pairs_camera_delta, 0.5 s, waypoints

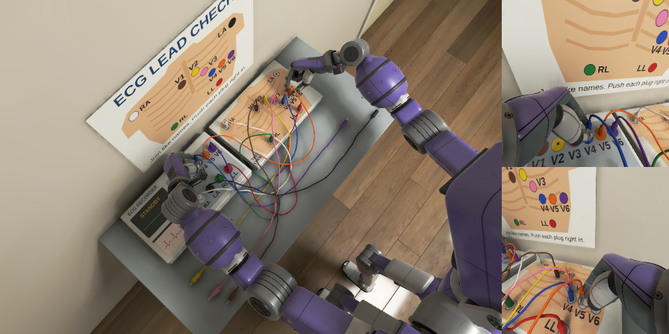R 127 -244 1094, -36 67 65, -80 -58 15, 0, tips 14 37 125, 16 59 126, 7 45 63, -10 43 55. L -164 -21 1013, 39 -19 90, 78 59 -21, 1, tips 13 -35 124, 16 -57 125, 7 -45 63, -11 -43 56. Base. Camera 1054, -1 -29 -96

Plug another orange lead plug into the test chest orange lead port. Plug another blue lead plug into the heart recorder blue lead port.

R: position x=+0 y=+0 z=+2 rotation rx=-0.1 ry=-0.5 rz=+0.0 thumb thumb_x=+2 thumb_y=+11 thumb_z=-3 index index_x=+2 index_y=-11 index_z=-3 middle middle_x=+0 middle_y=+0 middle_z=+0 ring ring_x=+0 ring_y=+0 ring_z=+1 | L: position x=-1 y=+1 z=+4 rotation rx=-0.5 ry=+0.0 rz=+0.0 grip=-1 thumb thumb_x=+2 thumb_y=-10 thumb_z=-3 index index_x=+2 index_y=+9 index_z=-3 middle middle_x=+0 middle_y=+0 middle_z=+0 ring ring_x=+0 ring_y=+0 ring_z=+0 | base forward=+0 left=+0 turn_left=+0.0
